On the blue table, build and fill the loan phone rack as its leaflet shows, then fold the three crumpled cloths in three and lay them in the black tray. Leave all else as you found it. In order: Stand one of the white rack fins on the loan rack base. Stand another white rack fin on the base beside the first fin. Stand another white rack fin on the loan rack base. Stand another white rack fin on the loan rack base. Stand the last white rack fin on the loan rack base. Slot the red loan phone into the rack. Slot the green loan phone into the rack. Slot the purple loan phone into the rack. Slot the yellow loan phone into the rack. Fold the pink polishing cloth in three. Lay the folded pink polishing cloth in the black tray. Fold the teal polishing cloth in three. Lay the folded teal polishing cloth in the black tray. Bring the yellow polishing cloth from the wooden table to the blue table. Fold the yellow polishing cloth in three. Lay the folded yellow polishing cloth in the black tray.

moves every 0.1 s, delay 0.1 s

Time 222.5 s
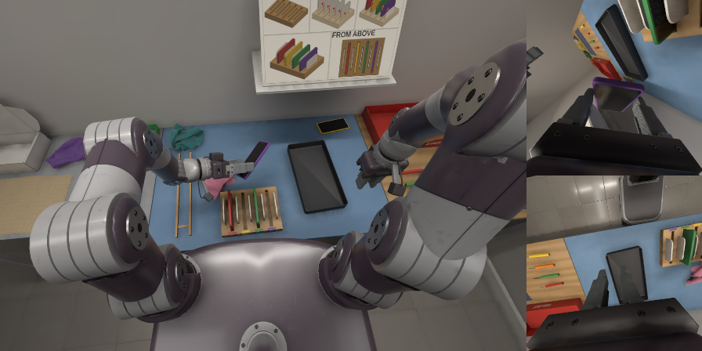C561 R570645322499600500401499489024e553534281 L487665351587536535450565558071e441579307 E497560

R499500499 L504505492493492488500
R494501502 L504505492493492488500
R486503506 L504505492493492489500
R476506511e498500504 L504504493493492489500e503515498
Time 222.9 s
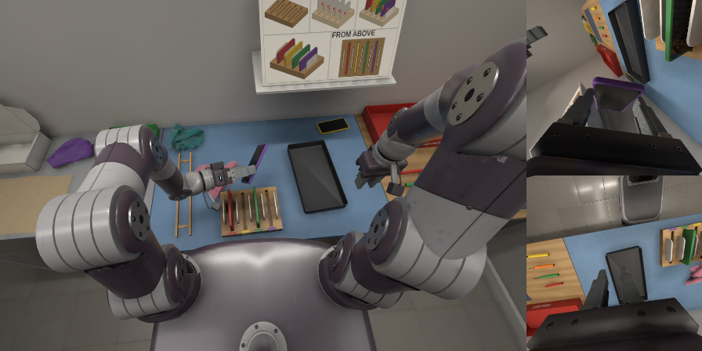C561 R569645322500600500401499489024e552534282 L489667349587525542456579544071e441586308 E497560

R469508515e492504515 L504504493494492488500e504516499
R465508517 L504504492494492488500e504515506
R464509518 L503505493493492489500e504515510
R464509518 L503506493493492489500
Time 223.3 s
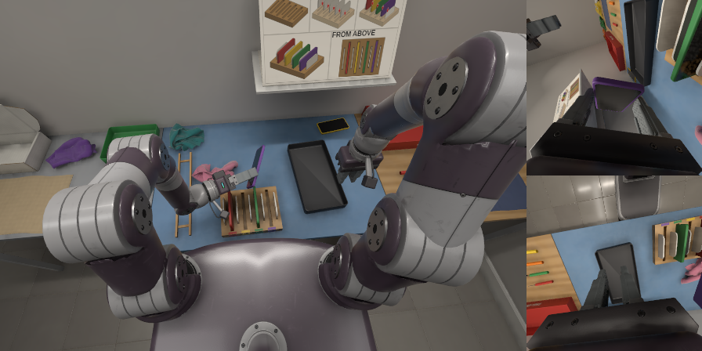C561 R557649329500600499401500489024e549536288 L491669346585515551466589530071e442592309 E497560

R464509518 L504505492493492488500
R465509517 L504504492494492488500
R465509517 L504505492494492488500
R464509518 L504505493493492488500
